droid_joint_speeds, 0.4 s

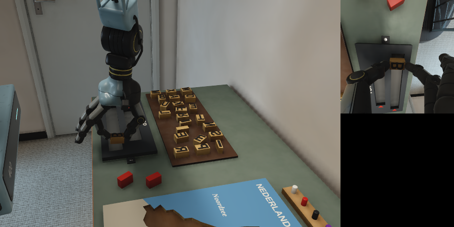R joints -3 31 28 137 -25 23 -121, 408 206 61, -12 2 -99, -98 13 13, 36, tips 0 -31 176, 30 106 170, 0 29 178, -30 106 170. Torso joints 495. Camera 285 -516 536, 32 81 -50, 93 -37 1

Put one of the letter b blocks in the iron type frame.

[-0.01, 0.00, -0.01, 0.02, -0.02, -0.03, 0.01, 0.86, 0.000, 0.000, 0.000, 0.000, 0.000, 0.000, 0.000, 0.000, 0.000, 0.000, 0.000, 0.000, 0.000]
